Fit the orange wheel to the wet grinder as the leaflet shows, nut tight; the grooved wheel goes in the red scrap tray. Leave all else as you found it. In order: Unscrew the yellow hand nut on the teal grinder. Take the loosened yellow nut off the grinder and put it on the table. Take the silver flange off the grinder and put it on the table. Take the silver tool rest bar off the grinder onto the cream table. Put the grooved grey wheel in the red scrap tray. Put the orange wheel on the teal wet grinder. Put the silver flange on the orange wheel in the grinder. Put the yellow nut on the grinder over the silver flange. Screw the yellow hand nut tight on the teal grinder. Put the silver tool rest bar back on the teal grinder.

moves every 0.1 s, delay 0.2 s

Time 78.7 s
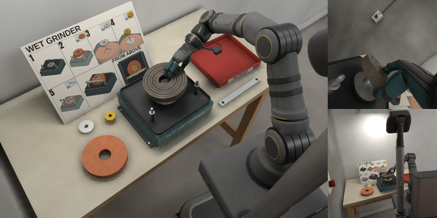C554 R509680417469591472433458439041t512517603i519571605m507571605e570615384

hold
hold
hold
hold
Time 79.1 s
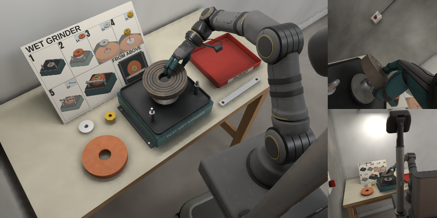C554 R509678417469591472433458439041t512517603i519570605m507571606e571615384

hold
R501497499
Rt505529492
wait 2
R503496502499501501500
R506495504499503501500
R511493507499506501500
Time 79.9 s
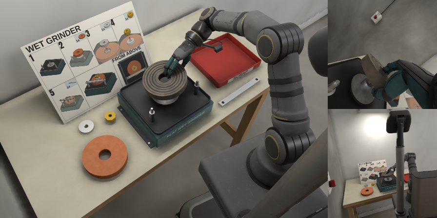C554 R509678416469591472433458439041t514517603i519570605m507570606e571615384

R515492511499508501500
R520490515499511501500
R525490519499514502500
R528491521499516502500
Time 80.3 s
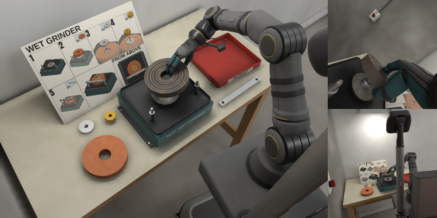C554 R512677419467591473429458443041t514517603i519570605m507570606e572614383

R530492523499518502500
R530495523499518501500
R530497523499518501500
R530500523499518501500
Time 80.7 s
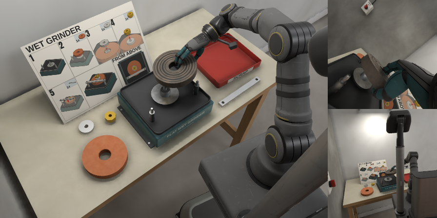C554 R520674426462590480421457457041t514517603i519570605m507570606e577611381

R531502523499519501500
R530503524500519501500
R530504523500518501500t502529492m498480493
R530506523500518501500
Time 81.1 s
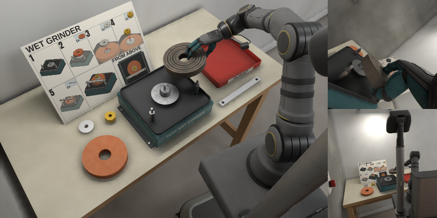C554 R530675434459590488413457476041t514517603i519570605m507570606e581610380

R530507523500518501500
R530507523500518501500
R529507523500518501500
R529507522500518501500
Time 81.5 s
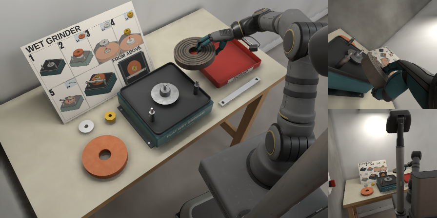C554 R540678443457590497410457495041t514516603i519570605m506570605e584610380

R529508522500518501500
R529508522500518501500
R529508522500518501500
R529507522500518501500
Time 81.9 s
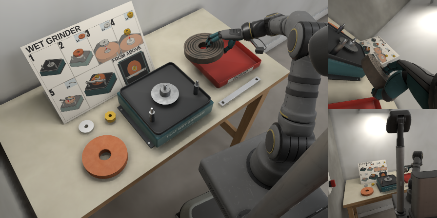C554 R550681451458590506411457515041t514516603i519570605m506570605e587610381

R528507522500518501500t501529492i500482497
R527507522501518501500
R526507521501517501500
R524505518501515501500
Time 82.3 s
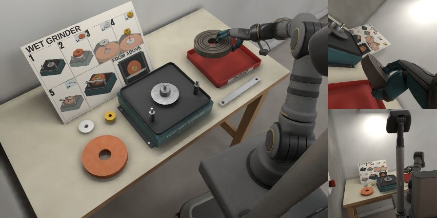C554 R560685460460591515416458534041t514516603i519570605m506570605e589612382

R519503514501512501500
R514501510501509501500
R509500507501506501500
R505499503
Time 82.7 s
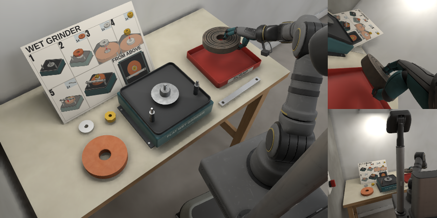C554 R568688467464591522424458549041t513516603i519570605m506570605e591613383

hold
R501497500
hold
hold
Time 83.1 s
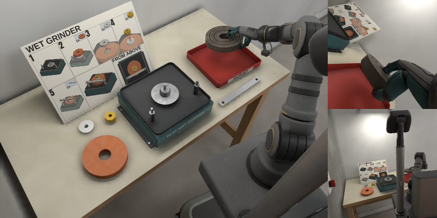C554 R571689469465591524427458553041t513516603i519570605m506570605e592613384

hold
R500497499502500501500
R501499499
R501502499
R501508499
R501514499
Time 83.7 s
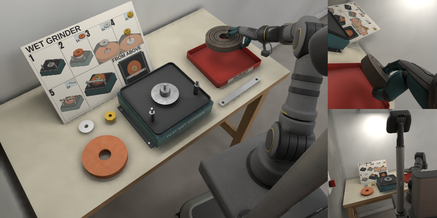C554 R571689469465590525427457553041t513516603i519570605m506570605e592613384

R501521499
R501525499
R501527499
R501527499
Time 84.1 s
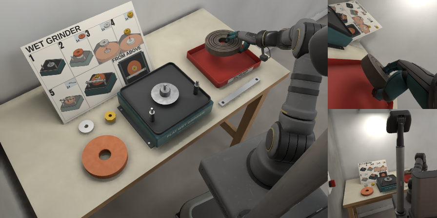C554 R571696469465590525427457552041t513516603i519570605m506570605e593616386

R501526500
R501523500e500514512
R501518499e499512510
R500513499e500509507
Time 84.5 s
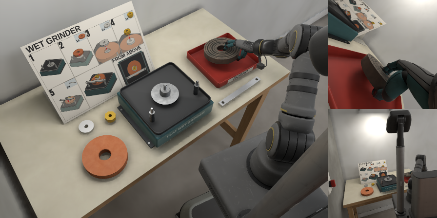C554 R571706469465590525427457552041t513516603i519570605m506570605e594620390

R501508499
R500504499
R500502499500500500500t501515498i501491500m499489497
R501500499t500501500i500499500m500499500
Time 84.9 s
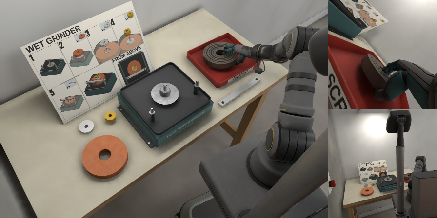C554 R571712469465590525427457552041t513516603i519570605m506570605e594624393

R502497498500500500500t500499500i500501500m500501500
R503496497500500500500i499501500m500501500
R503495496499500499500t501500500i500502500m500502500
R503495496t501500500i500502500m500502500
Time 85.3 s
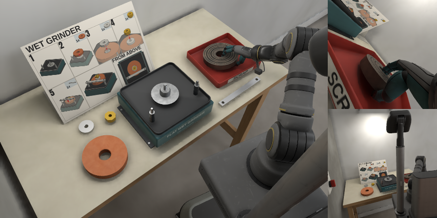C554 R571712468465591525426458553047t512512603i519572605m506572606e594625394

R503495497t500490501i501508500m499508500
R503496498t500488501i501510500m499509499
R502496498t500489500i501507499m499507499
R501499499499501499500t500496500i500500499m500500499
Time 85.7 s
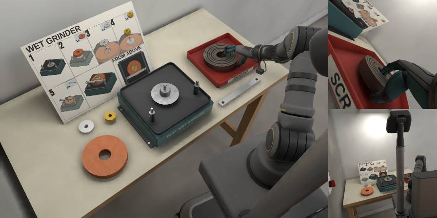C554 R572711467466591524426458553062t513504604i519578606m506578606e594623393

Rt500501500i500496500m500497500
hold
hold
hold
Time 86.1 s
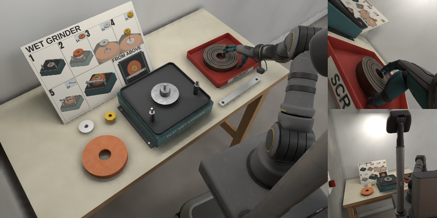C554 R573710467467591524426459554069t512499604i520580605m506580605e594622392

R500497500
R499493500
R498486499
R495480498499499499500
R487474494498499497500
